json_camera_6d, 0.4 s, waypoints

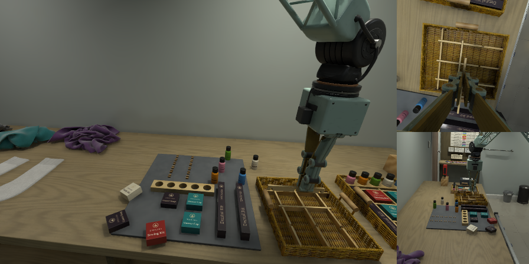R 288 135 527, -3 92 40, -4 39 -92, 4. Base. Camera 442, 2 -92 -39
{"arm": {"position": [0.288, 0.135, 0.527], "rotation": [0.999, 0.046, -0.027, -0.043, 0.394, -0.918], "gripper": 0.004}, "base": [0.000, 0.000, 0.000]}

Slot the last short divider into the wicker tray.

{"arm": {"position": [0.328, 0.198, 0.496], "rotation": [0.999, 0.036, -0.033, -0.044, 0.387, -0.921], "gripper": 0.000}, "base": [0.000, 0.000, 0.000]}
